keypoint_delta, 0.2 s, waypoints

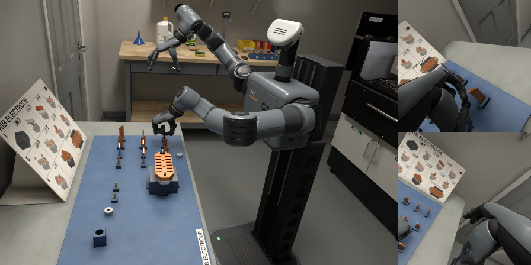R -119 344 1260, 0 100 0, -100 0 -4, 96, tips 17 -13 122, 29 106 123, 6 107 125, -18 107 121. L -100 594 1118, 5 100 7, 99 -4 -16, 4, tips 17 -30 107, 25 -58 109, 6 -44 68, -13 -42 60. Base. Camera 650, 4 45 89, 100 -9 0

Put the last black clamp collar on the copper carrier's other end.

R500500500 L501470487495501501504500500t501498499i500502499m500500500r500500500 B500500500
